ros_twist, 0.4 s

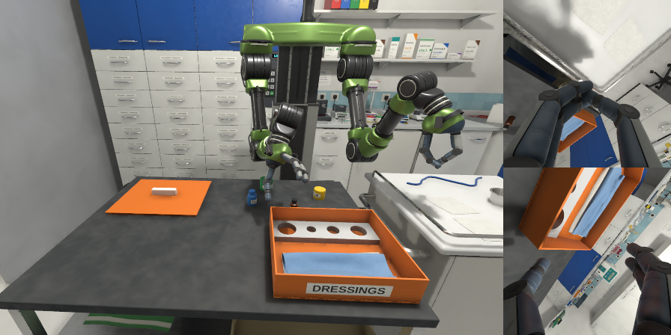R 643 -130 1021, 84 11 -53, 35 63 69, 114, tips 0 -66 145, 12 65 147, -12 65 147. L 592 308 1081, 22 4 -97, 75 63 20, 0, tips 0 0 140, 12 0 144, -12 4 142. Base. Camera 1203 -208 1318, -92 -2 -39, -3 100 1

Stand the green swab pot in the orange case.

right_twist: {linear: {x: -0.102, y: -0.012, z: -0.002}, angular: {x: 1.31, y: -0.01, z: -0.68}}
right_gripper: {position: 0.114}
right_thumb: {thumb_x: 0.000, thumb_y: 0.000, thumb_z: 0.000}
right_index: {index_x: 0.000, index_y: 0.000, index_z: 0.000}
right_middle: {middle_x: 0.000, middle_y: 0.000, middle_z: 0.000}
left_twist: {linear: {x: -0.001, y: 0.001, z: 0.000}, angular: {x: 0.00, y: 0.00, z: 0.00}}
left_gripper: {position: 0.000}
left_thumb: {thumb_x: 0.000, thumb_y: 0.000, thumb_z: 0.000}
left_index: {index_x: 0.000, index_y: 0.000, index_z: 0.000}
left_middle: {middle_x: 0.000, middle_y: 0.000, middle_z: 0.000}
cmd_vel: {linear: {x: 0.000, y: 0.000}, angular: {z: 0.000}}
